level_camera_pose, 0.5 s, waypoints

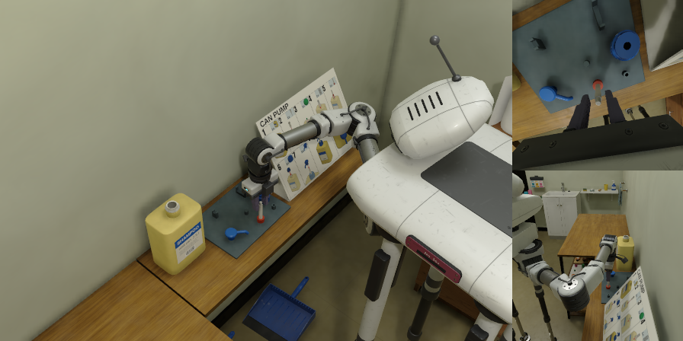R 5 1287 1198, 1 100 1, 74 -1 67, 28. Base. Camera 1377, 0 69 72, 100 1 0
R501822550501600501574499567028 B500500500

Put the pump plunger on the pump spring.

R501826550501600501574499567000
